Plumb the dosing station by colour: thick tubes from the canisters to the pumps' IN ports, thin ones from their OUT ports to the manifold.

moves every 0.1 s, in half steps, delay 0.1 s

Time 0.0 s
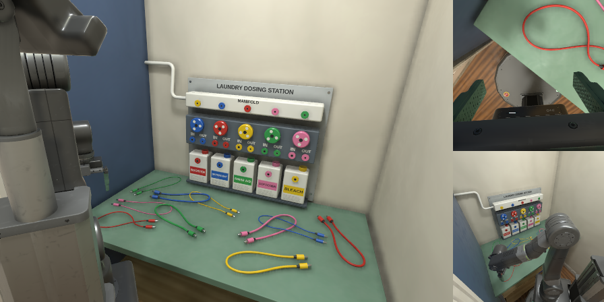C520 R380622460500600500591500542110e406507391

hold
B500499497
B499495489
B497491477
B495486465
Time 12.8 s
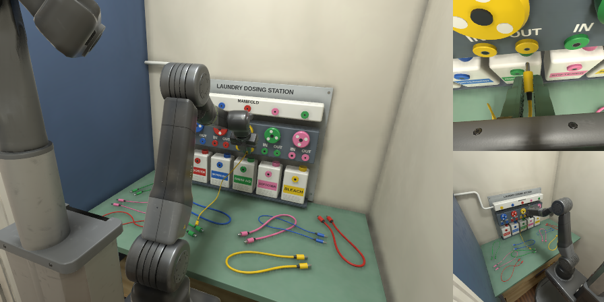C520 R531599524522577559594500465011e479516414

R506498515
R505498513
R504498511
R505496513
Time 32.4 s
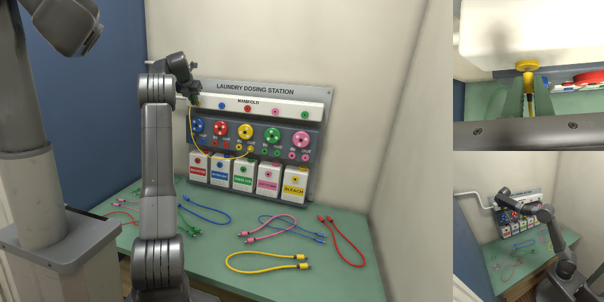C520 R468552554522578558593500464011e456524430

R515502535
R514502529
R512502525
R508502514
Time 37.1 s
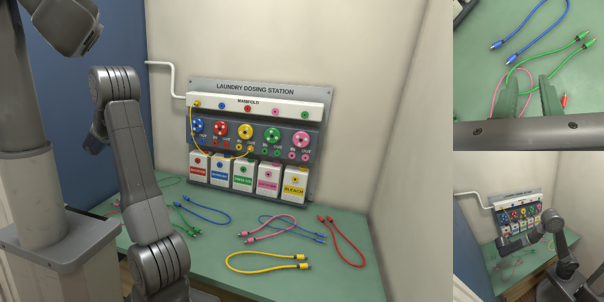C520 R429619484560579515524500403025e433520411

R483598427500530500500
R486600430500528500500
R495600441499524498500
R504598457500518500500
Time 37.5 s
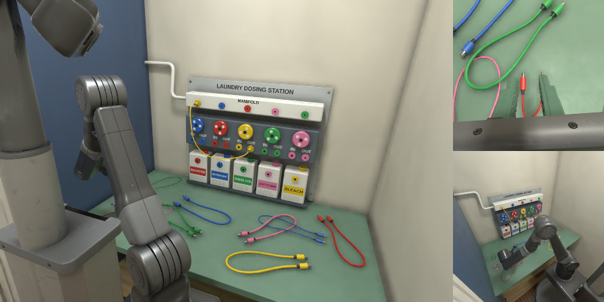C520 R426641469563578502503500400025e422527416

R511578475500510500500
R513550490
R509522500
R503506501
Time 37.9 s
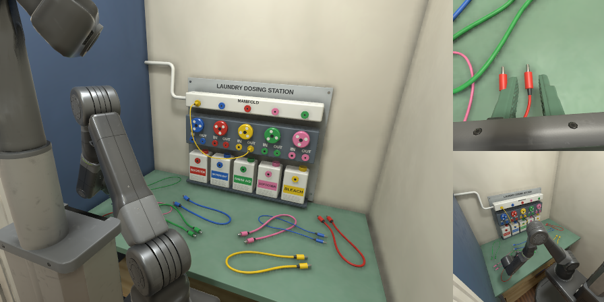C520 R428653466563577499499500400025e417532421

hold
R502498499
R503500501
R507510501
R512520500
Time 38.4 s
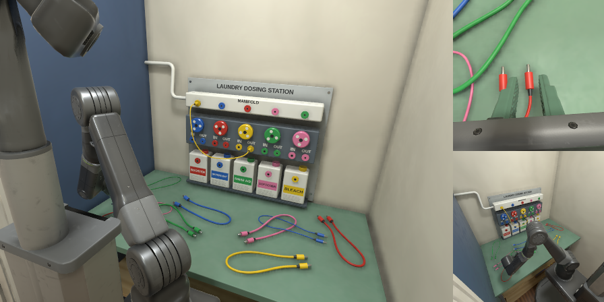C520 R429655466563578499499500400025e417533422

R513530499
R511534499
R508528498
R505516497501500502475
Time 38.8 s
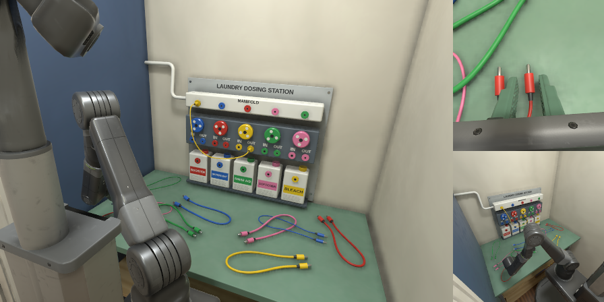C520 R431661466563578499499500400025e415536425

R503508498
hold
hold
R500498500
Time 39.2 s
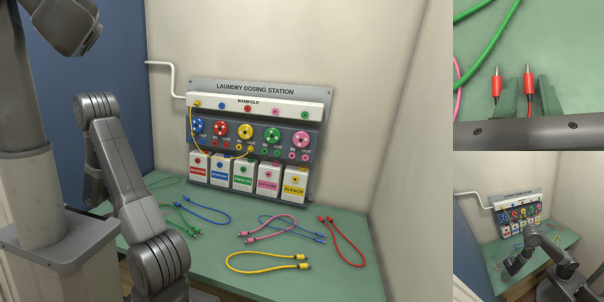C520 R431662466563578499499500400011e414537426

hold
hold
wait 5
R503474501
R501444502
